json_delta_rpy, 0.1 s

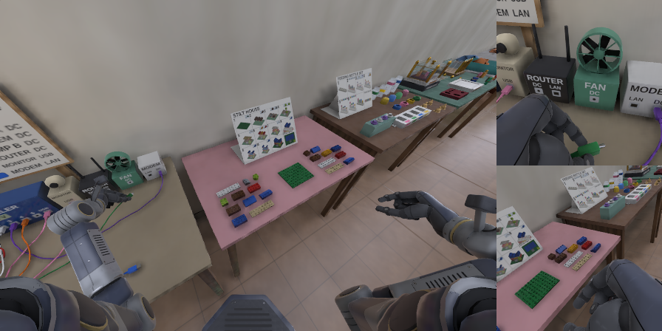R 359 -381 260, 45 56 -69, 78 -62 0, 9, tips 15 29 124, 15 64 126, 6 43 74, -10 40 66, -21 39 59. L 486 497 102, 50 -28 -82, -49 -87 0, 2, tips 16 -34 124, 16 -57 125, 7 -45 63, -10 -43 56, -22 -42 52. Base. Head 0 46. Camera 112 0 671, 70 0 -72, 0 -100 0

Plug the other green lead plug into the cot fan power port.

{"left": {"position": {"x": 4.4, "y": 3.6, "z": -1.1}, "rotation": {"roll": -0.2, "pitch": 0.0, "yaw": 4.2}, "grip": 0.00}}
